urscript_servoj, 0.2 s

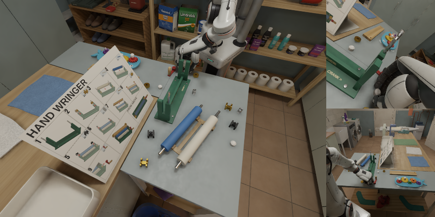R joints -36 -1 139 -63 68 110, 413 89 22, 1 1 -100, 44 -90 0, 16, tips 21 46 177, 34 84 178, 9 83 178, -14 58 94, -30 55 84. Torso joints 465. Base. Camera 984 503 593, -40 -43 -81, -73 68 0
servoj([-0.6232, -0.0206, 2.4208, -1.0963, 1.1933, 1.9264])
rq_move(226)
set_thumb([0.021, 0.046, 0.177])
set_index([0.034, 0.084, 0.178])
set_middle([0.009, 0.083, 0.178])
set_ring([-0.014, 0.058, 0.094])
set_little([-0.030, 0.055, 0.084])
set_torso([0.465])
set_base([0.000, 0.000, 0.0000])

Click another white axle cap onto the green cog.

rq_move(255)
set_thumb([0.023, 0.066, 0.171])
set_index([0.032, 0.076, 0.176])
set_middle([0.008, 0.075, 0.175])
set_ring([-0.014, 0.058, 0.090])
set_little([-0.029, 0.055, 0.081])
set_base([0.000, 0.000, 0.0002])
